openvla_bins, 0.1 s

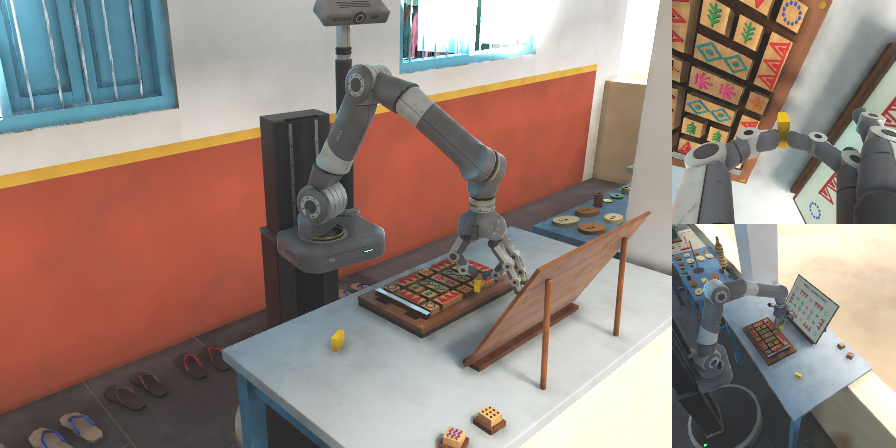R 354 128 1511, 6 94 34, 88 11 -46, 7, tips 0 -17 158, 30 97 175, 0 14 161, -30 98 175. Base. Camera 1652, -2 -93 -36

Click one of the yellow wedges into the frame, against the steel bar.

115 130 124 129 162 141 0 128 128 128 128 128 128 128 128 128 128 128 128 128 128 128
